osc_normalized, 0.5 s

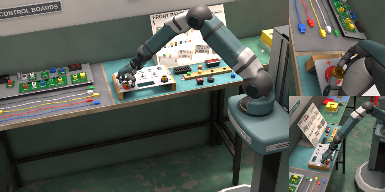R 491 -480 57, 0 0 -100, 65 -76 0, 14, tips 20 28 106, 17 70 108, 6 44 70. Base. Camera 742 1170 1117, -16 -81 -56, -97 24 -6

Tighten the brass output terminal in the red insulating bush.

[0.000, 0.000, 0.000, 0.000, 0.000, 0.000, 0.89, -0.081, 0.047, -0.003, 0.081, -0.055, -0.002, 0.000, 0.000, 0.000, 0.000, 0.000, 0.000]
